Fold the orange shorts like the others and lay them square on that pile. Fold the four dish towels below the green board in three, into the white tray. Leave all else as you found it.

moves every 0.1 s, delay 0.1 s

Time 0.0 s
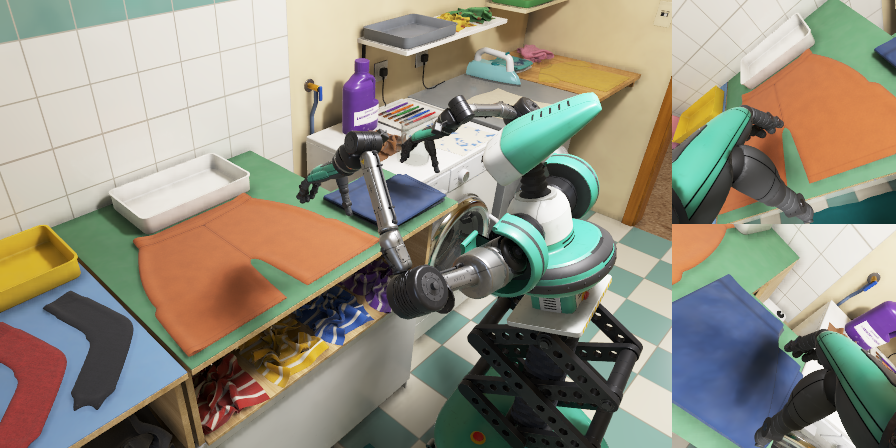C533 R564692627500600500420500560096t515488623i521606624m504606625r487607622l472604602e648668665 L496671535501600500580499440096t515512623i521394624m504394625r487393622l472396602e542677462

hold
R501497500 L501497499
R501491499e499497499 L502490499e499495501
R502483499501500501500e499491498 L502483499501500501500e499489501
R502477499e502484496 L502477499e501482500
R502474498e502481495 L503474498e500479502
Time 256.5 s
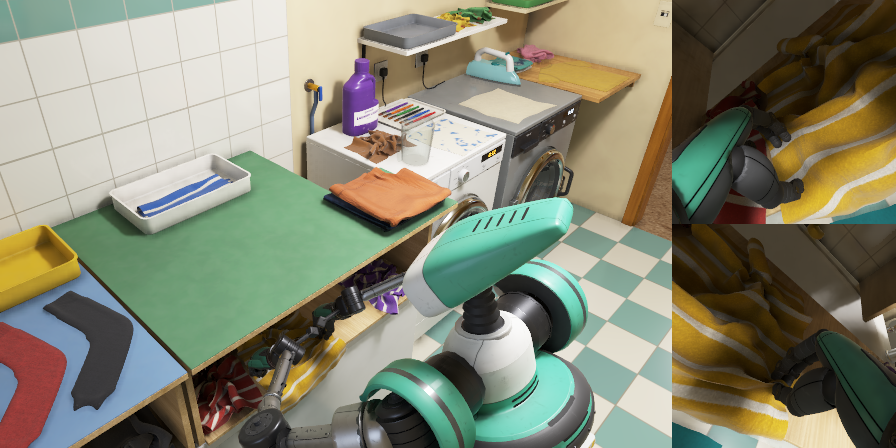C533 R491797550501600499430501571000t515540623i524554625m506553624r490543556l478542551e587713540 L454799512500600500575500433049t515485624i524422625m507421625r490460566l479461560e470729413

Lm500497501
hold
Lm499497502
L500503499
L500503499501501500500
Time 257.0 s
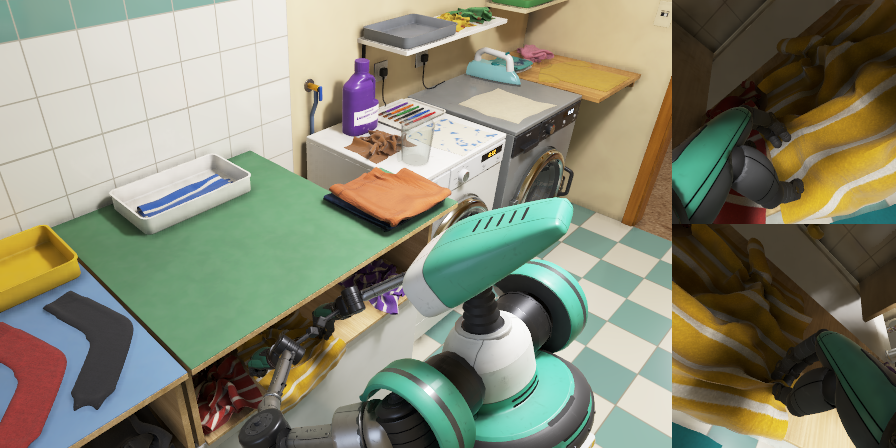C533 R491797550501600499430501571000t515540623i524554625m506553624r490543556l478542551e587713540 L454799512500600500575500433049t515485624i524422625m506422626r490460566l479461560e470729413

L500504499m500497501
hold
hold
Lm501497501
hold
Lt500499501
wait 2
L500505499
hold
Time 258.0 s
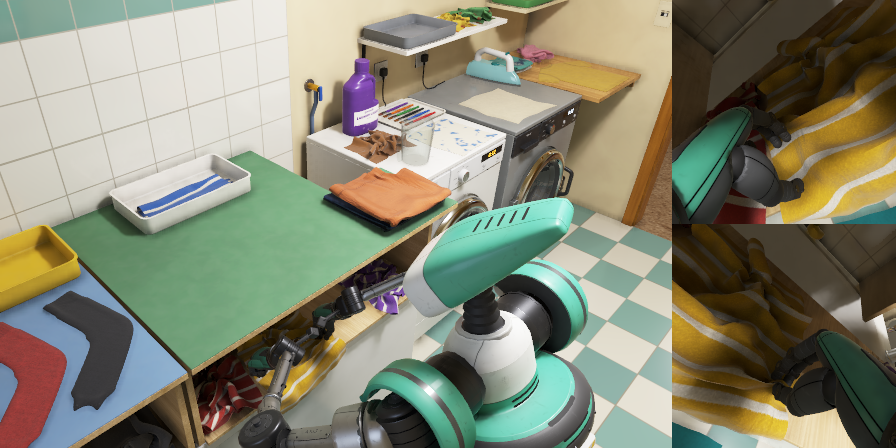C533 R491797550501600499430501571000t515540623i524554625m506553624r490543556l478542551e587713540 L454799512500600501574501433049t515485625i524422625m506421626r490460566l479461560e470729412

Lm500497500
hold
Lt500496500i500503500m500503500
L499504499t500494500i500505500m500505500
hold
Li500505500m500506500
Lt500494499i500505500m500505500
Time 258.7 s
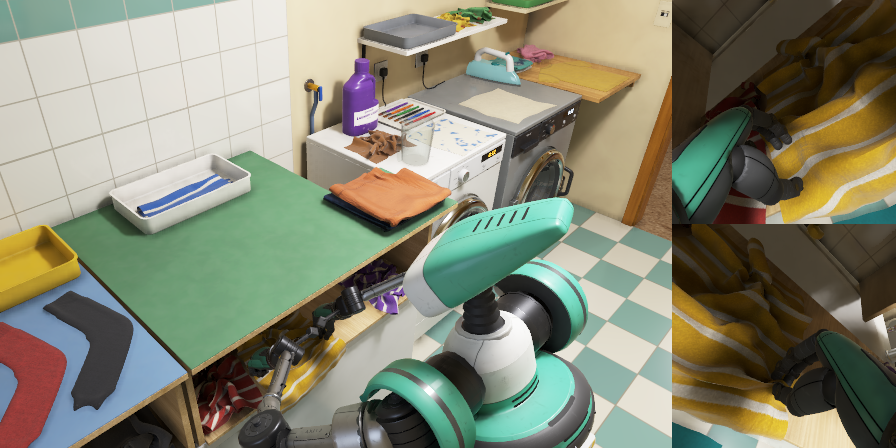C533 R491797550501600499430501571000t515540623i524554625m506553624r490543556l478542551e587713540 L454799512500600500574500433041t515482625i524427625m506425626r490460566l479461560e470729412

L500503499i500505500m500506500
Lt500494500i500505500m500505500
Li500505500m500505500
L500503499t500496500i500505500m500505500
L499504499t500494500i500505500m500505500
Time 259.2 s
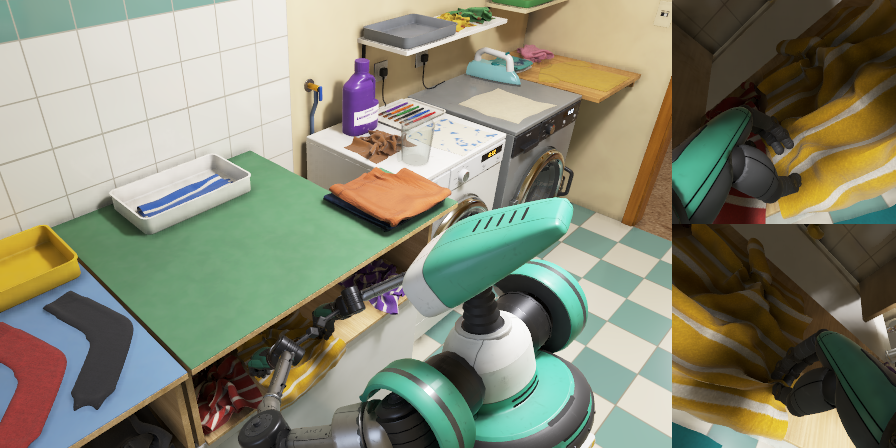C533 R491797550501600499430501571000t515540623i524554625m506553624r490543556l478542551e587713540 L454799512500600500574500433029t515478625i524435625m506433625r490460566l479461560e470729412

Lt500493500i500505500m500505500
Li500505500m500505500
Lt501493499i500505500m500505500
Lt501492499i500505500m500505500
Li500505500m500505500
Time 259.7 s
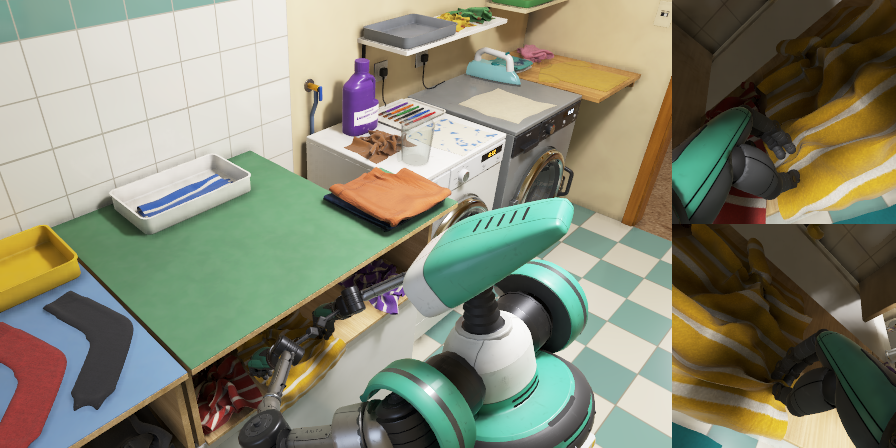C533 R491797550501600499430501571000t515540623i524554625m506553624r490543556l478542551e587713540 L454799512500600500574500433015t515471625i524442626m506441625r490460566l479461560e470729412

L500503499t500494500i500505500m500505500
Lt500495500i500505500m500505500
Lt500495500i500506500m500505500
L500504499t500494500i500506499m500506500
Lt500493500i500505499m500506500
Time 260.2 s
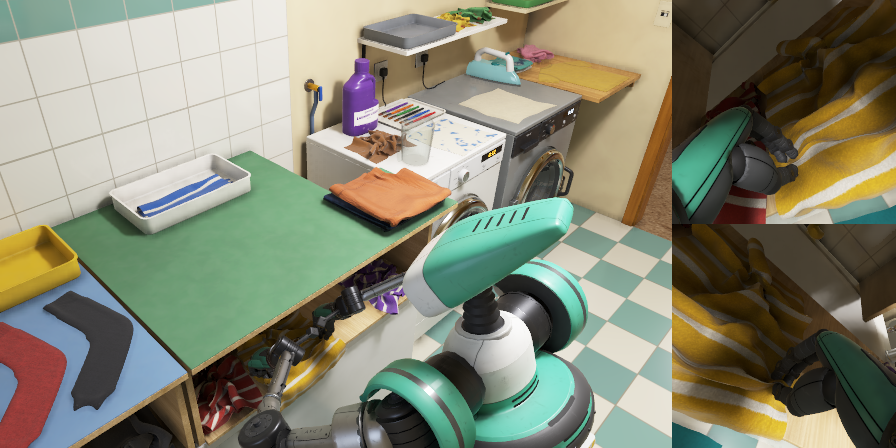C533 R491797550501600499430501571000t515540623i524554625m506553624r490543556l478542551e587713540 L454799512500600501574501433003t515467625i524450626m507447626r490460566l479461560e470729412

Lt500495499i500501500m500502499
Lt501486496i498505498m499506497r500500499l500500499
L500504499t502477492i497509496m499511494r500500497l501500497
Lt503474490i496511495m498513493
Lm498513494r500500497
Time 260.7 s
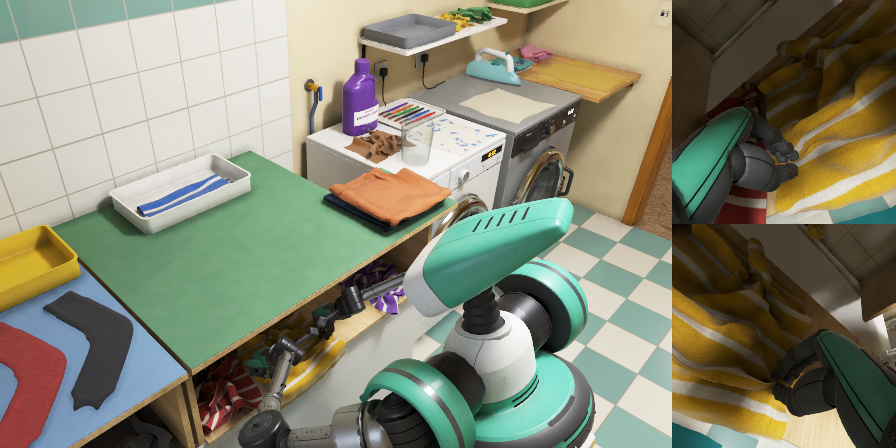C533 R491797550501600499430501571000t515540623i524554625m506553624r490543556l478542551e587713540 L454799512500600501574501433000t515465625i524452625m507448626r490460564l479461558e470729412

Lr500500497l501500497
Lt503475491
L500504499r500500497
Lr500500497l500500498
Ll500500498
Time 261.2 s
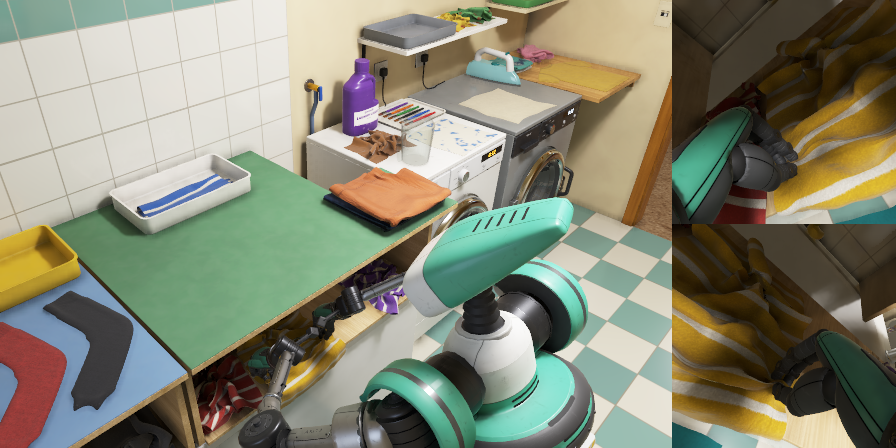C533 R491797550501600499430501571000t515540623i524554625m506553624r490543556l478542551e587713540 L454799512500600501574501433000t514465625i522452625m504450626r490460560l479461554e470729412

Lr500499497l500500498
Ll500499498
hold
Lr499499499
Lr499498499l500499499
hold
Ll500499499
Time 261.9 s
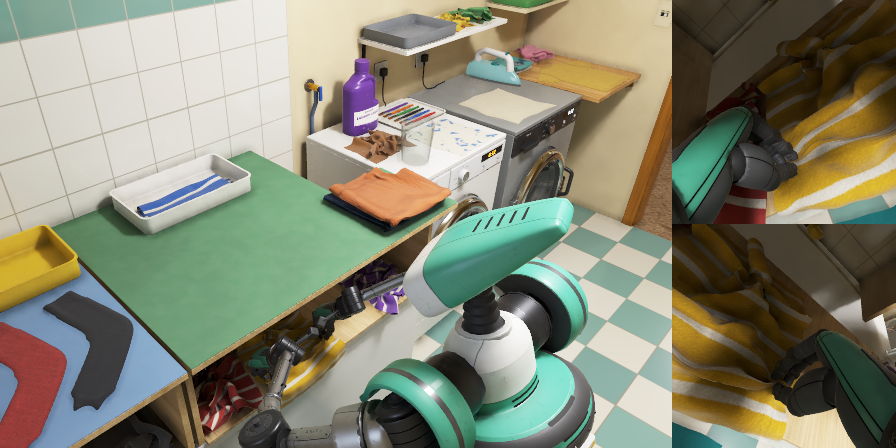C533 R491797550501600499430501571000t515540623i524554625m506553624r490543556l478542551e587713540 L454799512500600501574501433000t514465625i522452625m504450626r490458556l478459551e470729412

Lr500499499
hold
hold
R504495497500500503500e508495504 L502496495502501500500
R510490493501500506500 L506487491505503500500
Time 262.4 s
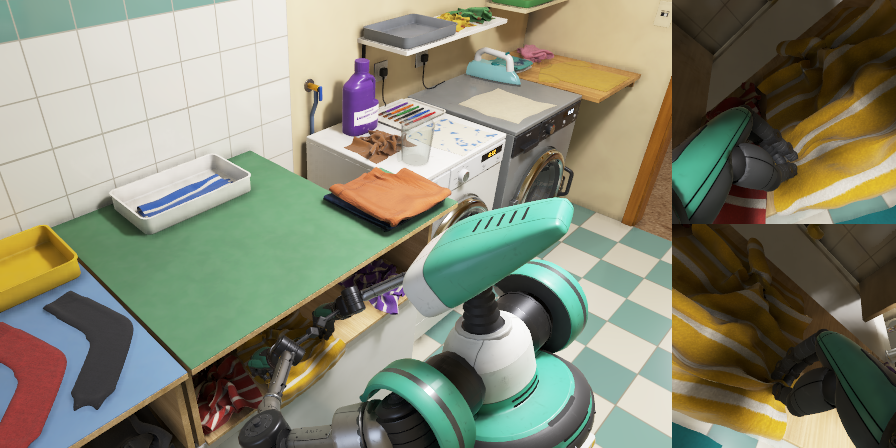C533 R492796549499600499430500571000t515540623i524554625m506553624r490543556l478542551e588713541 L454799511500600501574501432000t514464625i522452625m504449626r490457556l478458551e470729411

R516486489503500508500 L511480488507504502500
R520484485504500508500 L516479483507503503500
R523484482505499507500 L520481480507501504500
R524485480506499506500 L522484478506500505500
R524485479505500505500i498491497e524497503 L523484477505500506500e499497476
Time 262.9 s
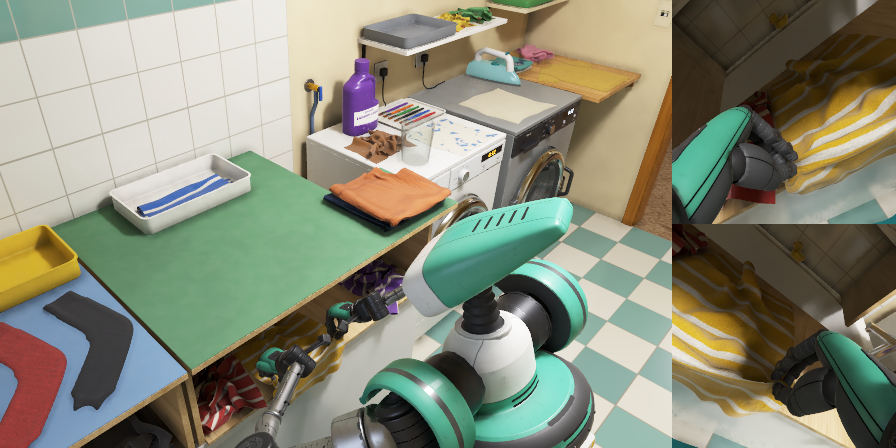C533 R502788541485599508430484570000t515540623i524554625m506553624r490543556l478542551e603712544 L463788502493599514570515430000t514464625i522452625m504449626r490457556l478458551e467728396

R524484479505500505500e521495502 L523484477505500505500e499495478
R525483479504500504500 L523484477504500504500
R525483479503500503500 L524483477503500503500
R523482480503500502500 L522481479503500503500
R521480482503500502500 L520480482503500503500
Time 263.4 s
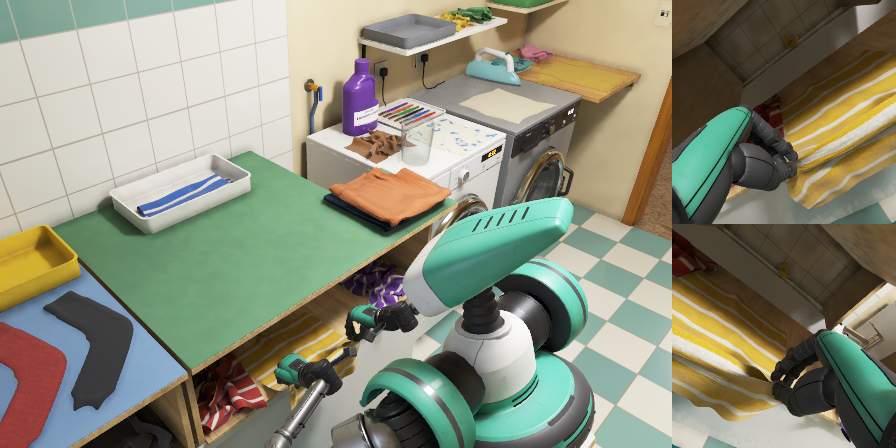C533 R516777529477596515432473568000t515540623i524553625m506553624r490543556l478542551e615710545 L476778489485596523568527432000t514464625i522452625m504449626r490457556l478458551e467726384

R517478486 L516478486
R512476490e510488502 L512476489499500500500
R509472493498500498500m500492496 L509472492498500498500e494487499
R507468495496500497500 L507468494497500497500
R506465496496500496500 L506466496496500496500
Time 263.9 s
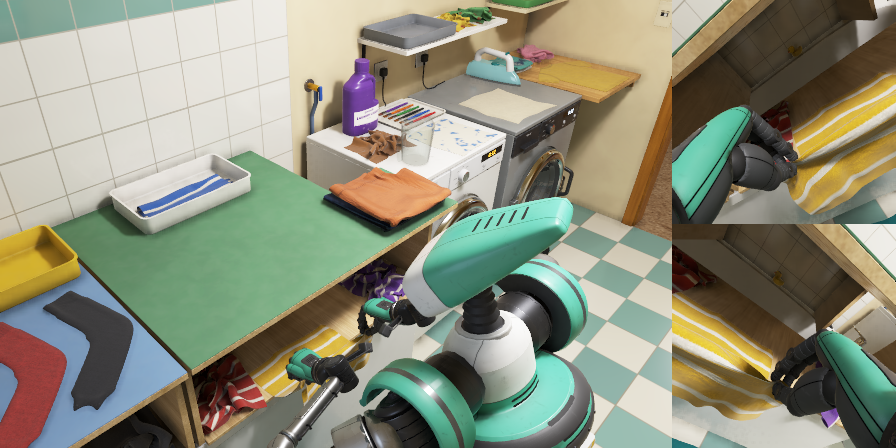C533 R522763525478597514432475569000t515540623i524553625m506553624r490543556l478542551e622704545 L482764484486597521569525432000t514464625i522452625m504449626r490457556l478458551e466721381

R505465497496500496500 L505465497496500496500
R504465499497500497500 L503465498496501497500
R502465500497500497500t502517493e503482501 L501466500497501498500
R501465501e502482501 L501466501498500499500
R500465501499500499500e502485500 L501466501499500499500e494486510
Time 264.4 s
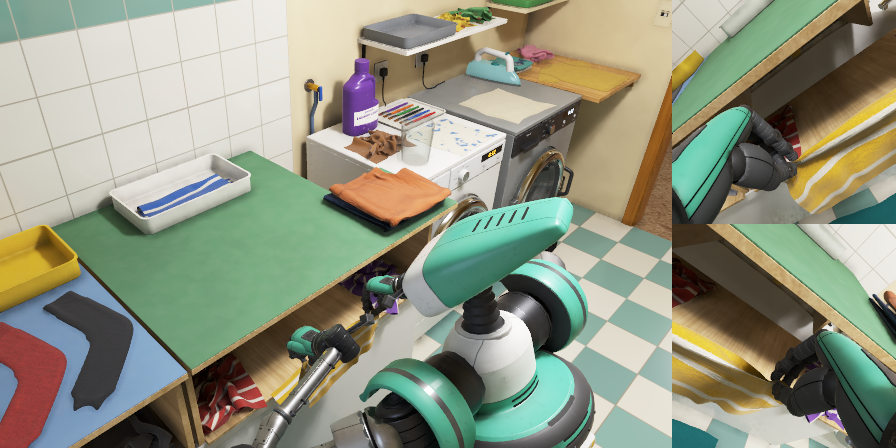C533 R524744524484598509430482570000t515540623i524553625m506553624r490543556l478542551e624695546 L484745484491598516570518430000t514464625i522452625m504449626r490457556l478458551e463715385

R501466501499500499500e501487499 L501466501499500499500
R501465501e500486499 L500466500
R501465501499500499500 L500466500499500499500
R500466501 L501466501
R500466501 L501466501
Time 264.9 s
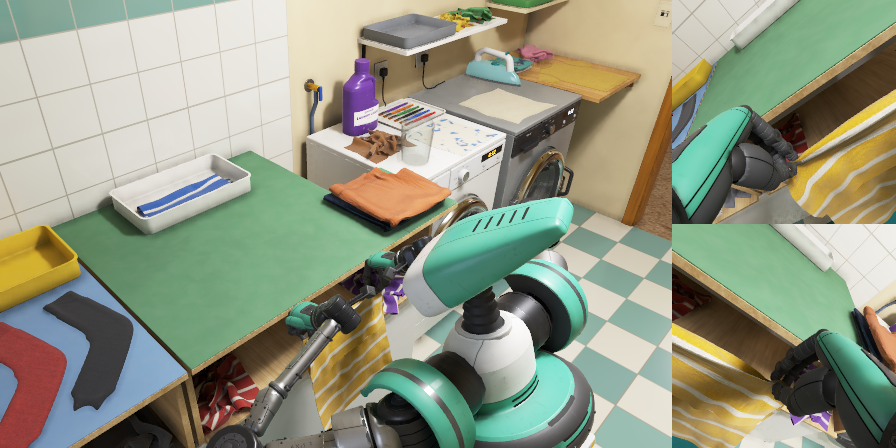C533 R525726525486599508430484570000t515540623i524553625m506553624r490543556l478542551e625688545 L484727484493599515570515430000t514464625i522452625m504449626r490457556l478458551e460708391

R501466501500500501500 L500466501500500501500
R501465500 L500466501501500501500
R500466501501500501500e500486499 L500466501501500501500
R499466501502500501500 L500466501501500501500
R500466501 L500467501501500501500e498483511
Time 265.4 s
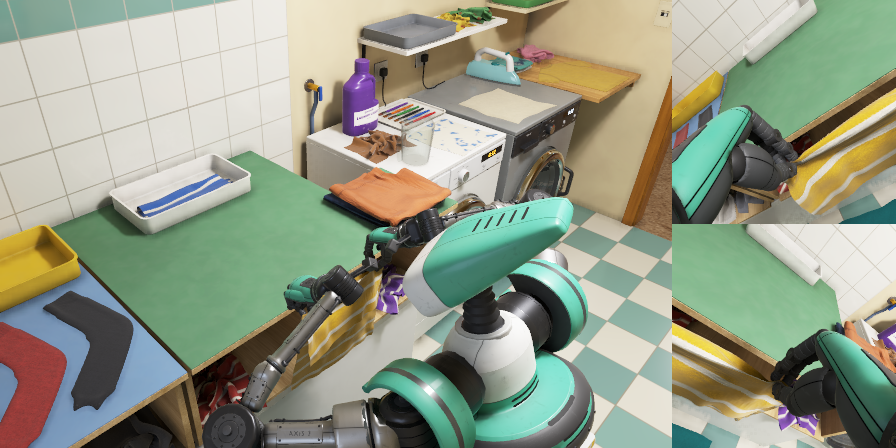C533 R525705525484598510431482570000t515540623i524553625m506553624r490543556l478542551e624681545 L484706485491598516570518430000t514464625i522452625m504449626r490457556l478458551e459701398

R500469501501500501500 L500470501501500501500e498479507
R500472501 L500472501501500501500e499477504
R500477501501500501500 L499477501501500501500e501480503
R500483501 L500483501e500485500
R500491501500500501500 L500491500
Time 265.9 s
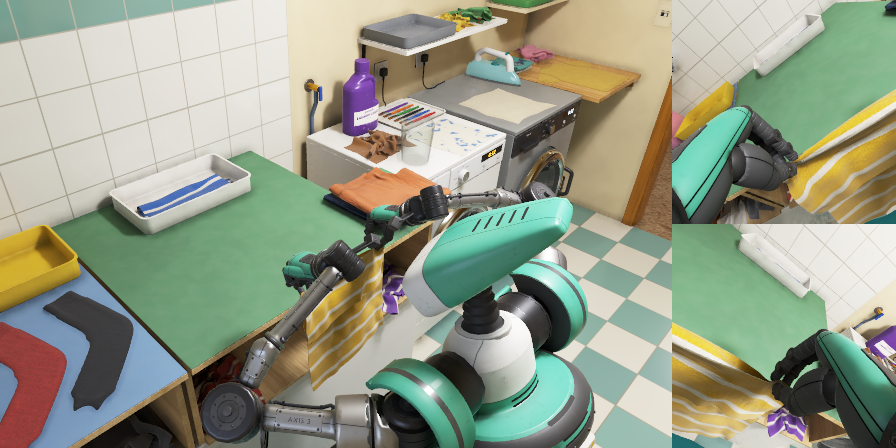C533 R525693526483598511431480569000t515540623i524553625m506553624r490543556l478542551e622676544 L484694486490598518569519431000t514464625i522452625m504449626r490457556l478458551e459690400

R500497500 L500497500500500501500
hold
L500500500
R500500500
hold
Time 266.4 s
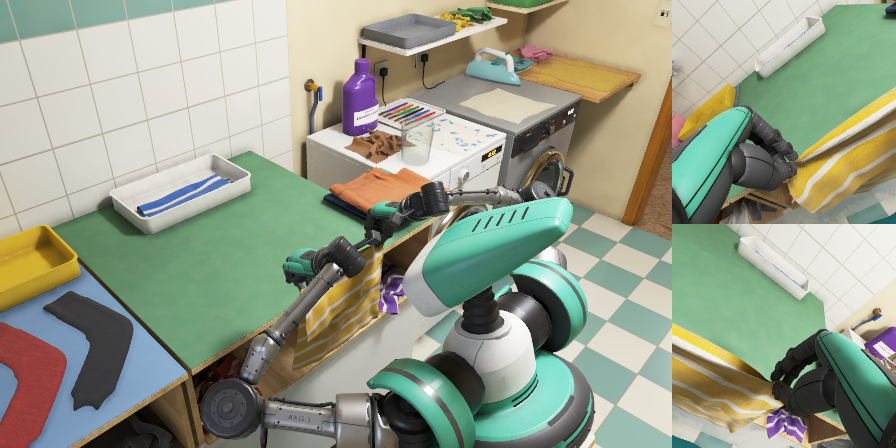C533 R524693526482598511431480569000t515540623i524553625m506553624r490543556l478542551e622676544 L484694486489598518569520431000t514464625i522452625m504449626r490457556l478458551e459690400

hold
hold
hold
hold
hold
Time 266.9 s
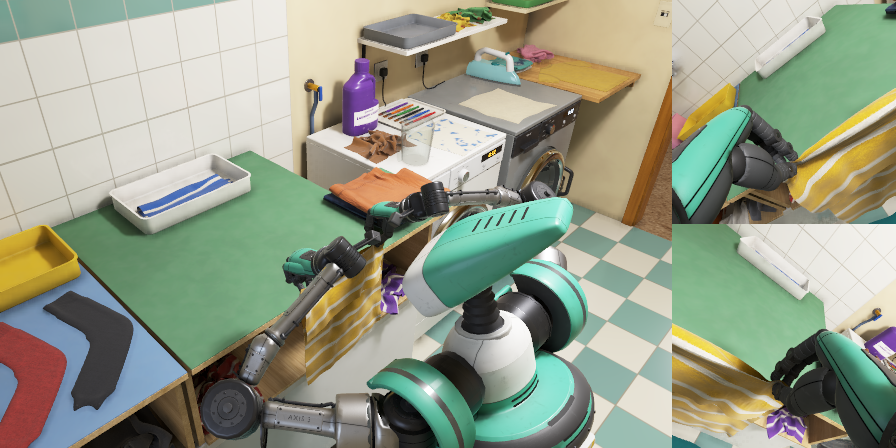C533 R524693526482598511431480569000t515540623i524553625m506553624r490543556l478542551e622676544 L484694486489598518569520431000t514464625i522452625m504449626r490457556l478458551e459690400

hold
hold
hold
hold
hold
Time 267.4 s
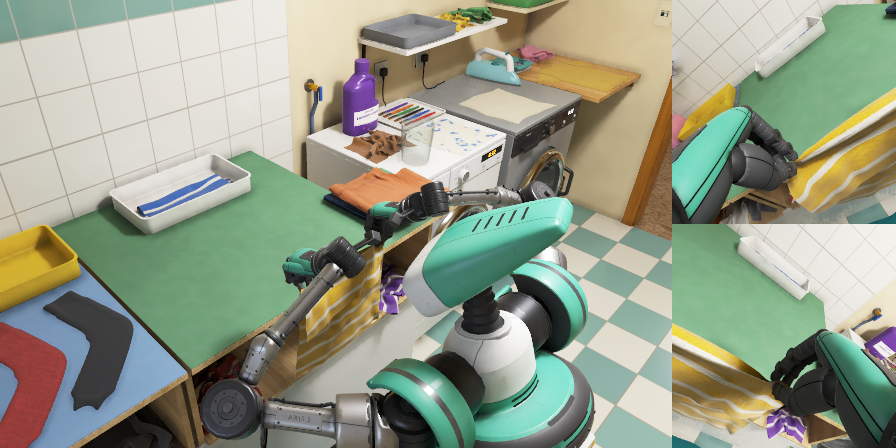C533 R524693526482598511431480569000t515540623i524553625m506553624r490543556l478542551e622676544 L484694486489598518569520431000t514464625i522452625m504449626r490457556l478458551e459690400

hold
hold
hold
hold
hold
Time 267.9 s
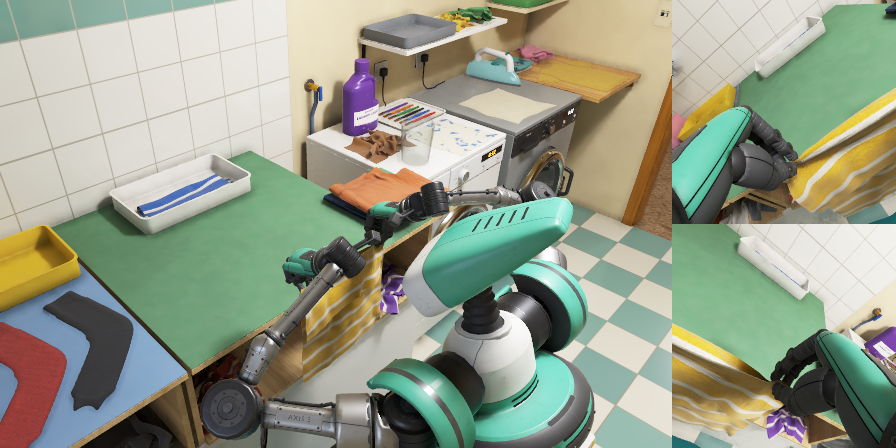C533 R524693526482598511431480569000t515540623i524553625m506553624r490543556l478542551e622676544 L484694486489598518569520431000t514464625i522452625m504449626r490457556l478458551e459690400

hold
hold
hold
hold
hold
hold
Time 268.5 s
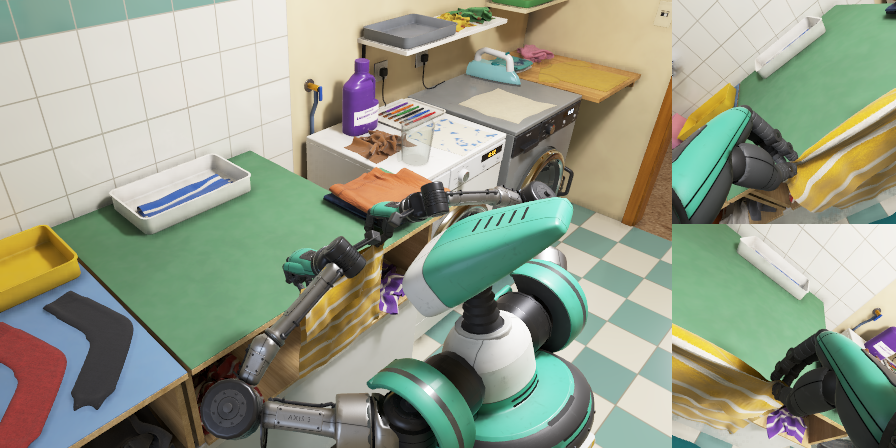C533 R524693526482598511431480569000t515540623i524553625m506553624r490543556l478542551e622676544 L484694486489598518569520431000t514464625i522452625m504449626r490457556l478458551e459690400

hold
hold
hold
hold
R500490500501500501500 L500490500e500490498
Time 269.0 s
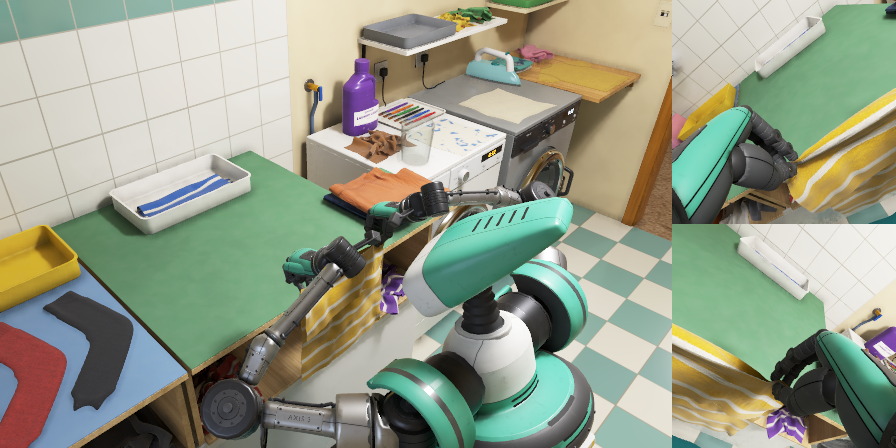C533 R524693526482598511431480569000t515540623i524553625m506553624r490543556l478542551e622676544 L484694486489598518569520431000t514464625i522452625m504449626r490457556l478458551e459690400

R500479500 L500479500501500501500e501480497
R501470501502500502500 L500469501502500502500e502479502
R500465502503499503500 L499464502503500503500e503478503
R498463504503500503500 L498462503503500503500e504476502
R497464504502500502500 L497463504502500503500e505477505
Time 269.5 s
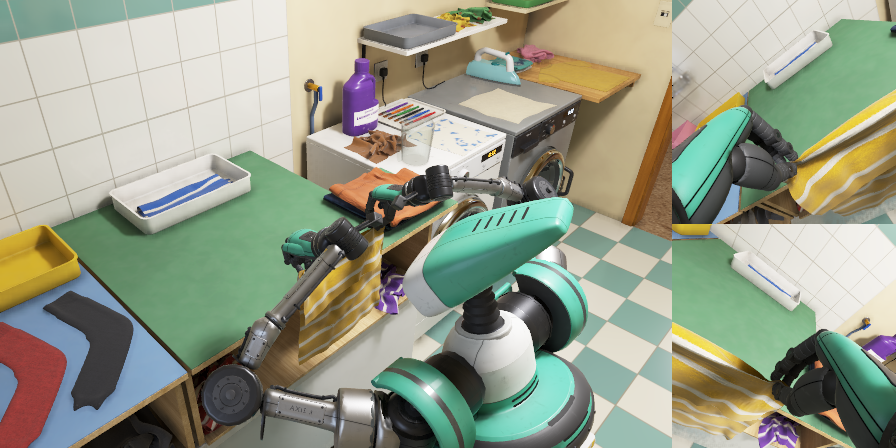C533 R524677528478596515432474568000t515540623i524553625m506553624r490543556l478542551e620671543 L483677487486597521568525432000t514464625i522452625m504449626r490457556l478458551e460678401

R497465505502500502500 L496464505503500503500e505482508
R496466506503500503500 L495466505503500503500e504485508
R494465508503500504500 L493465507503500503500e506485508
R492465511504500504500 L491465510504500503500e506485508
R489467515504500503500 L488466513504500504500
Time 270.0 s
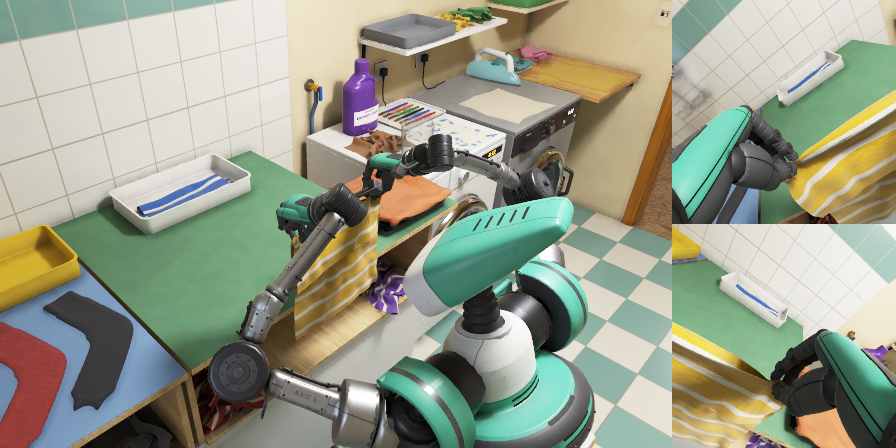C533 R520656533473594520433466566000t515540623i524553625m506553624r490543556l478542551e616664541 L479656492480594527567533433000t514464625i522452625m504449626r490457556l478458551e463668406

R486470517503500503500 L484469516504500504500
R483473518503500504500 L482473518503500503500
R482477519503500504500 L482478519503500503500
R481481522503500503500 L480481520503500503500
R478484524e486492495 L477484522
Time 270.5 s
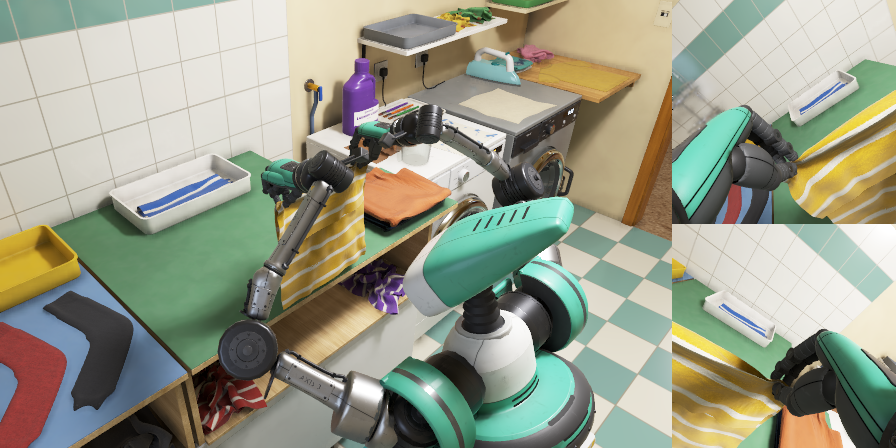C533 R511643542468592524435460565000t515540623i524553625m506553624r490543556l478542551e607660539 L470644501476592531565539435000t514464625i522452625m504449626r490457556l478458551e466663412

R476487526502500502500 L474487525502500502500
R475489527502500502500 L473489526502500502500
R474492527502501502500 L473490527502500502500
R474493527502501502500 L473492526502499502500e508495514
R475495527 L474495526e509495514
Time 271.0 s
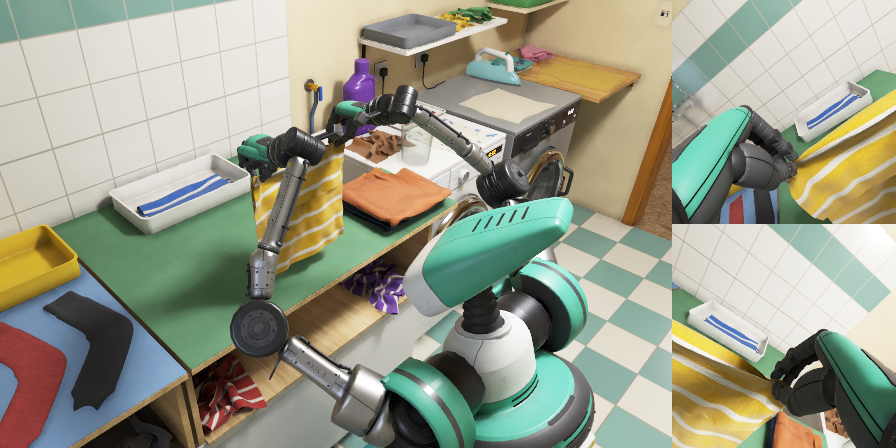C533 R497638557466590526436457564000t515540623i524553625m506553625r490543556l478542551e596657536 L456638515474591533564542436000t514464625i523452625m504450626r490457556l478458551e471661421

R475496527 L474496526
R475497527 L473497526
R474498527 L473497526
R476499526 L475498525
R479499523 L478498522
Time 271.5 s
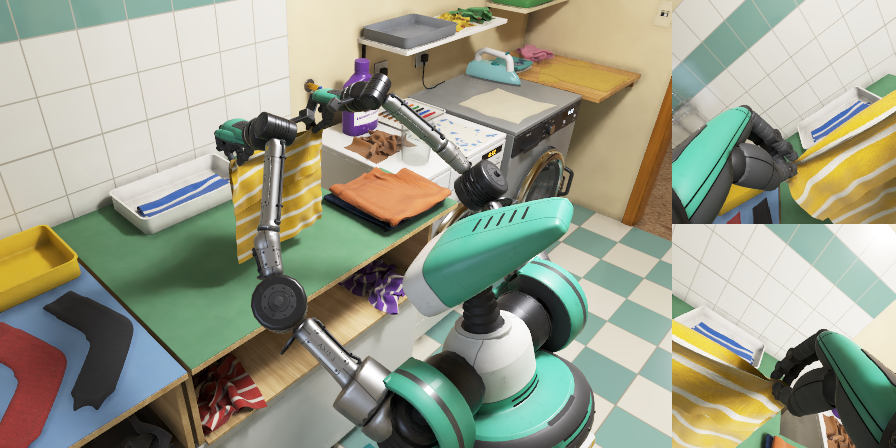C533 R483636571466590526436457564000t515540623i524553625m506553625r490543556l478542551e581655530 L442636530474590533564542436000t514464625i523452625m504450626r490457556l478458551e480657433

R483499518 L482499518501500501500
R488499513 L486499513
R493500507 L492499506
hold
L499500500
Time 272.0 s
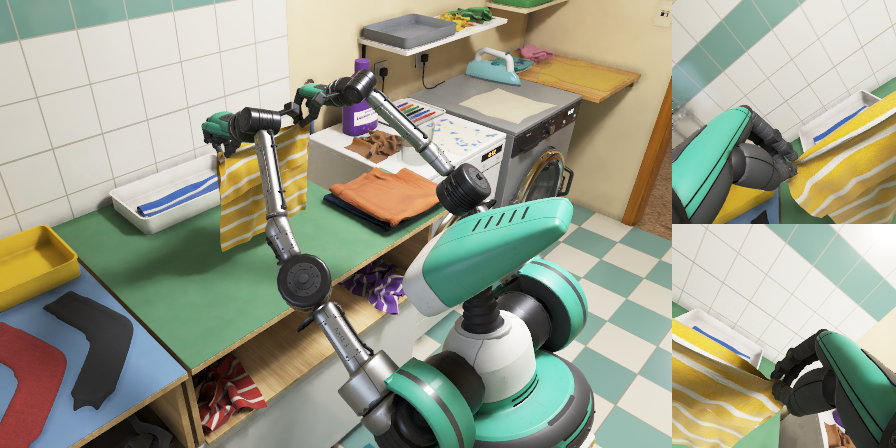C533 R477636577466590527436457564000t515540623i524553625m506553625r490543556l478542551e573654523 L436636535473590534564543436000t514464625i523452625m504450626r490457556l478458551e488654440

R501499501
hold
hold
hold
B501500500
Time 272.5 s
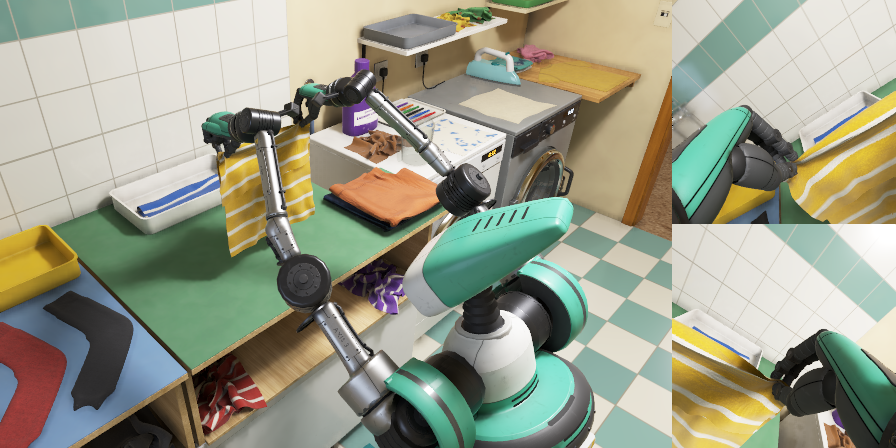C533 R477636577466590527436456564000t515540623i524553625m506553625r490543556l478542551e573654523 L436636536473590534564543436000t514464625i523452625m504450626r490457556l478458551e488655440

B503500500
B507500500
B510500500
B513500500
B515500500
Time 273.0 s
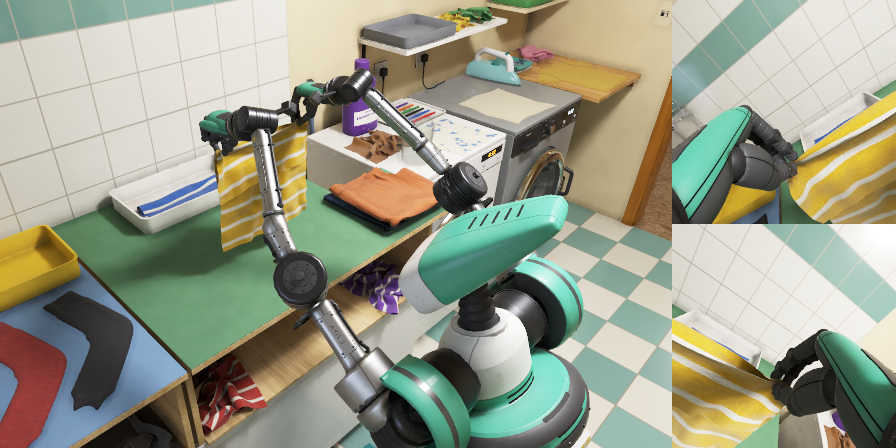C533 R474636580465590527436456564000t515540623i524553625m506553625r490543556l478542551e570654526 L433636539473590534564544436000t514464625i523452625m504450626r490457556l478458551e485655443

B518500500
B521500500
B523500500
B525500500
B528500500
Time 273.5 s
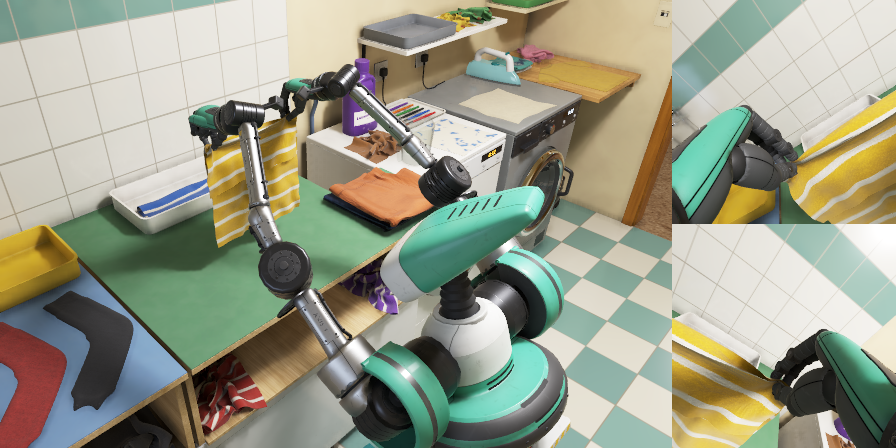C533 R466636588465590527436456564000t515540623i524553625m506553625r490543556l478542551e561654535 L424636547473590534564544436000t514464625i523452625m504450626r490457556l478458551e476655452

B530500500
B531500500
B532500500
B533500500
B533500500
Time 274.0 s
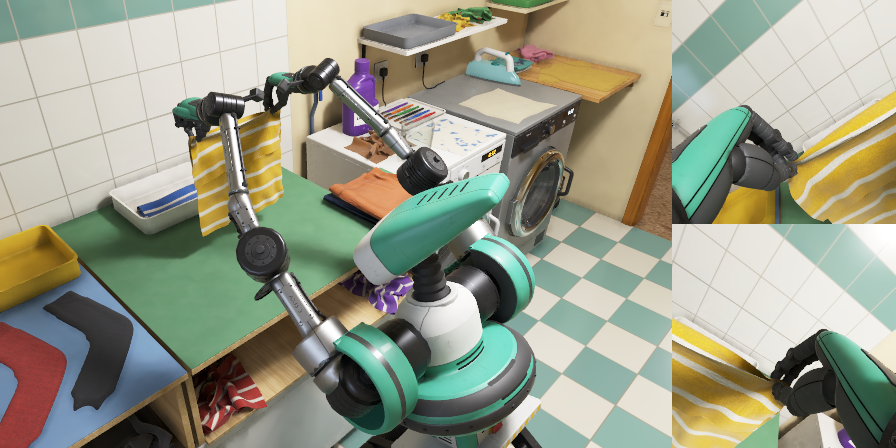C533 R453636600465590527436456564000t515540623i524553625m506553625r490543556l478542551e549654547 L412636559473590534564544436000t514464625i523452625m504450626r490457556l478458551e464655464

B534500500
B535500500
B534500500
B534500500
B533500500
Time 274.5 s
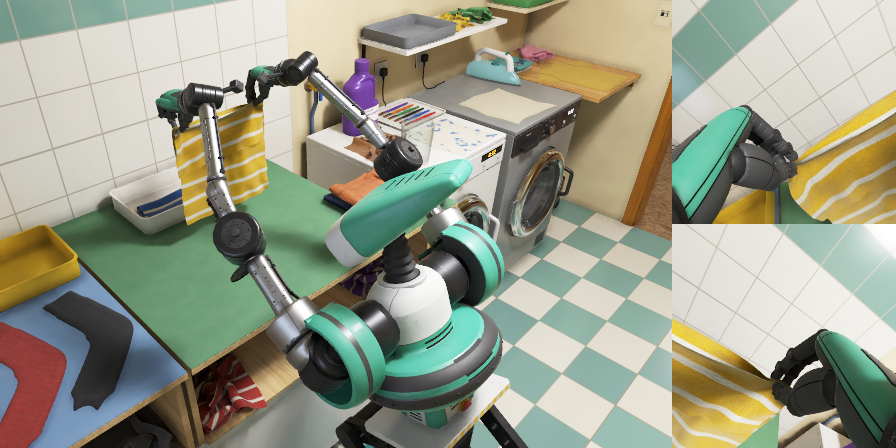C533 R440636614466590527436456564000t515540623i524553625m506553625r490543556l478542551e536654560 L399636573473590534564543436000t514464625i523452625m504450626r490457556l478458551e451655477

B532500500
B531500500
B530501500
B528501500
B526500500
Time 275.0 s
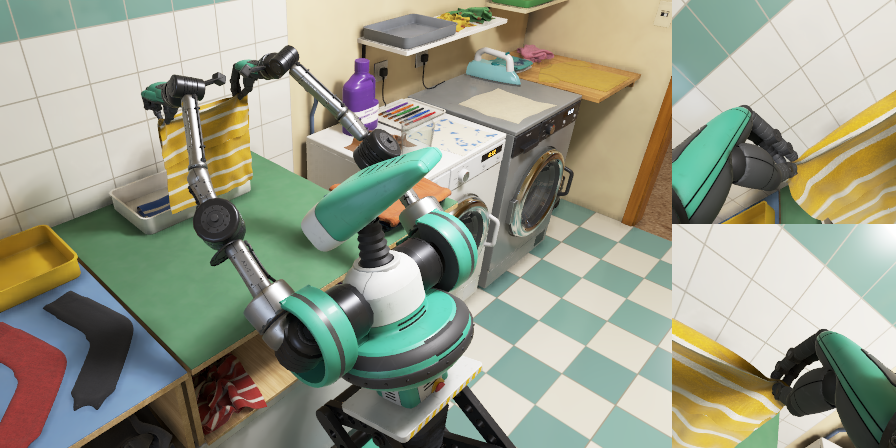C533 R428636626466590527436456564000t515540623i524553625m506553625r490543556l478542551e524654572 L387636585473590534564543436000t514464625i523452625m504450626r490457556l478458551e439655489

B523500501
B521500501
B519500500
B516500500
B513500500
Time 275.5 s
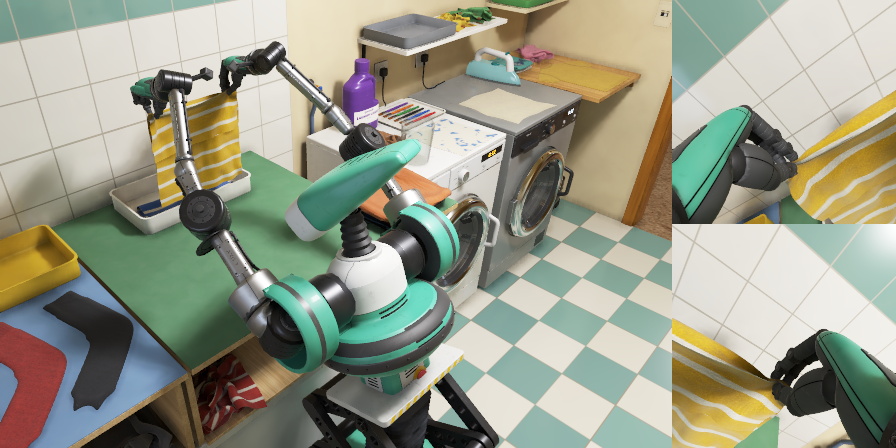C533 R420636633466590527436456564000t515540623i524553625m506553625r490543556l478542551e516654580 L379636592473590534564543437000t514464625i523452625m504450626r490457556l478458551e431655497

B510500500
B507500500
B504500500
hold
hold
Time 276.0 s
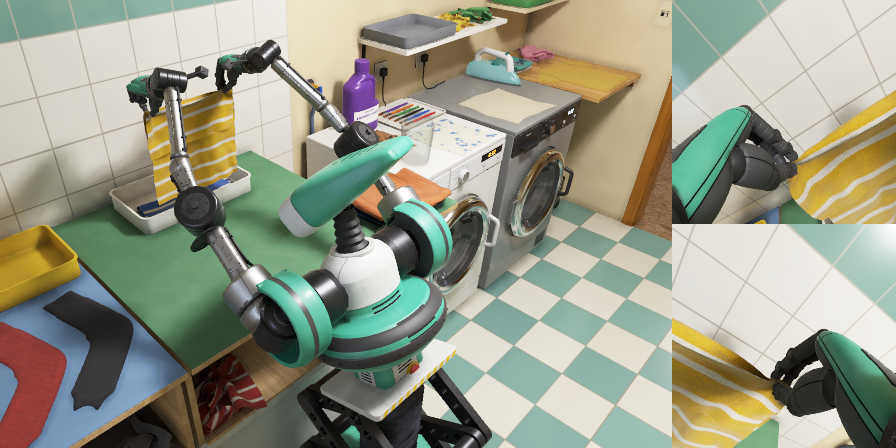C533 R417636636465590527436456564000t515540623i524553625m506553625r490543556l478542551e514654582 L376636595473590534564543437000t514464625i523452625m504450626r490457556l478458551e429655499

R501499499 L501499499
hold
hold
hold
hold
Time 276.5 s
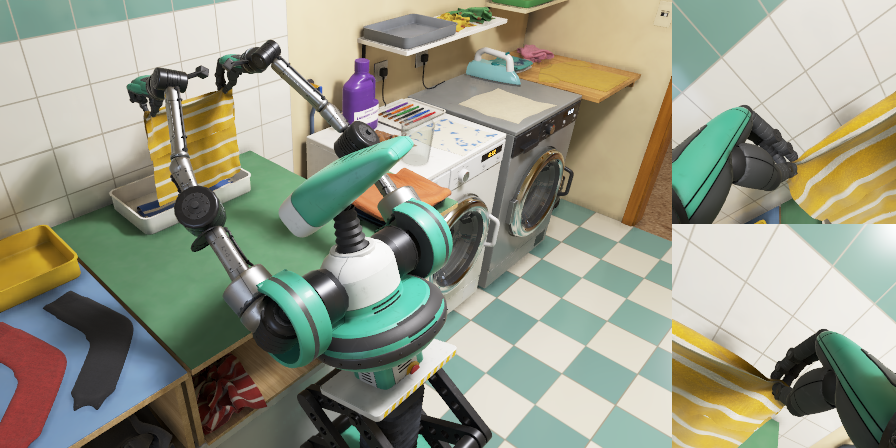C533 R418636636465590527436456564000t515540623i524553625m506553625r490543556l478542551e514654582 L377636595473590534564543437000t514464625i523452625m504450626r490457556l478458551e429655499

hold
hold
hold
hold
hold
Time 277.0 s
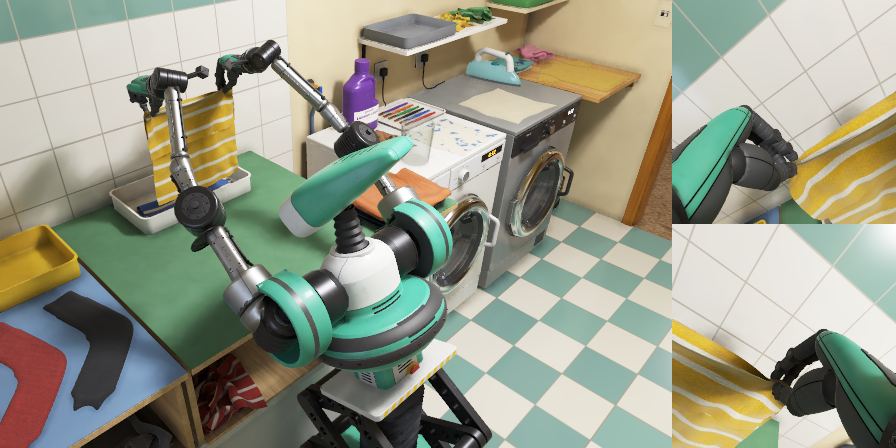C533 R418636636465590527436456564000t515540623i524553625m506553625r490543556l478542551e514654582 L377636594473590534564543437000t514464625i523452625m504450626r490457556l478458551e429655499

hold
hold
hold
hold
hold
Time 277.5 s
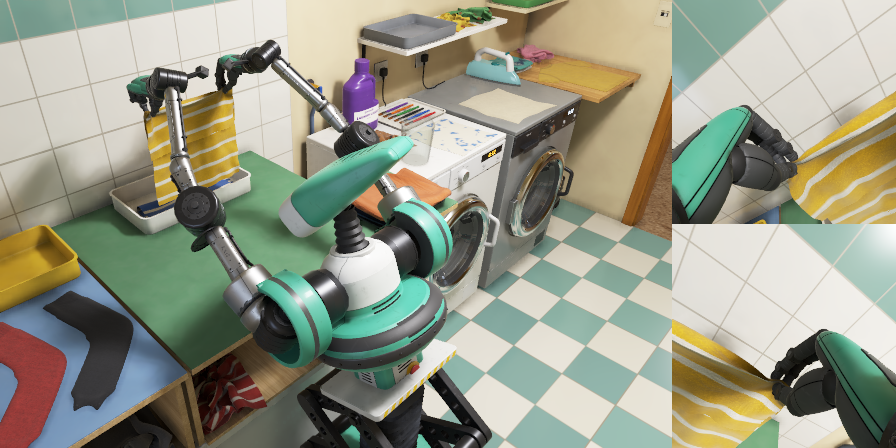C533 R418636636465590527436456564000t515540623i524553625m506553625r490543556l478542551e514654582 L377636594473590534564543437000t514464625i523452625m504450626r490457556l478458551e429655499

hold
hold
hold
hold
hold
hold
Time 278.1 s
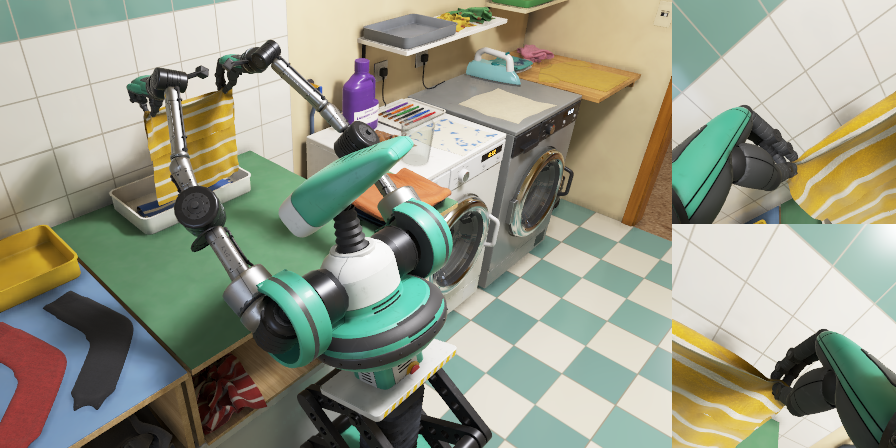C533 R418636636465590527436456564000t515540623i524553625m506553625r490543556l478542551e514654582 L377636594473590534564543437000t514464625i523452625m504450626r490457556l478458551e429655499

hold
hold
hold
R498504500 L498504500
R496509501501500500500 L496509501501500501500
R495515501501500501500 L495515501
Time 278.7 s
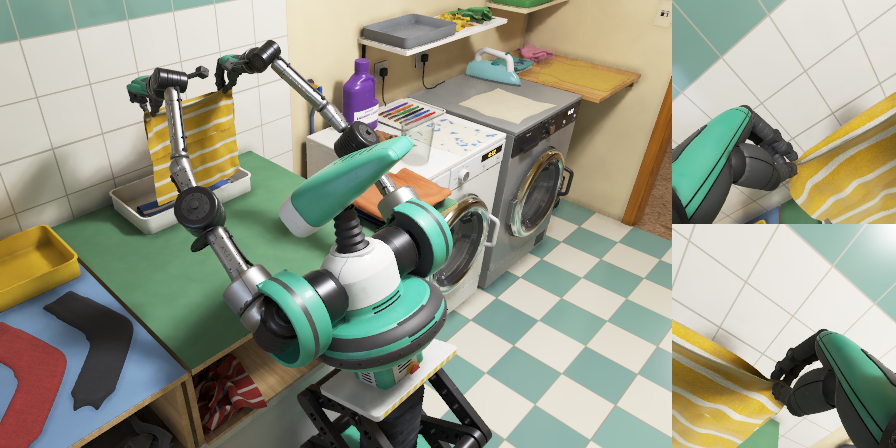C533 R417637636465590527436456564000t515540623i524553625m506553625r490543556l478542551e514655583 L376637595473590534564544437000t514464625i523452625m504450626r490457556l478458551e426656498

R495518501501500501500 L495518501501500501500
R497520502501500501500 L496519502501500502500
R498520502502500502500 L498519502502501502500
R498519503503500502500 L498519502502501502500
R496517504503500503500 L496517503503500502500
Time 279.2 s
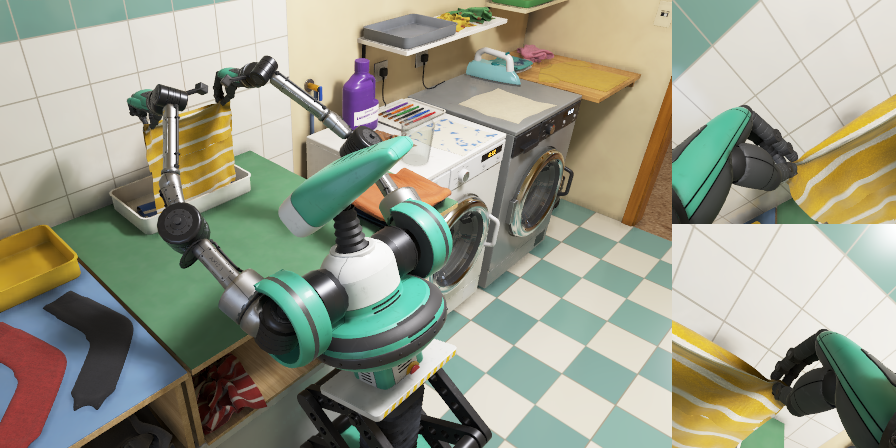C533 R415647637463588530438453562000t515540623i524553625m506553625r490543556l478542551e519663591 L374647596470588537562548438000t514464625i522452625m504450626r490457556l478458551e417666494

R493514507503500504500 L492514507504500503500
R490512511504500504500 L490512510504500504500
R488512512504500504500 L488512511504500504500
R489513512504500504500 L488512512504500504500
R490513511504500504500 L489513511504500504500
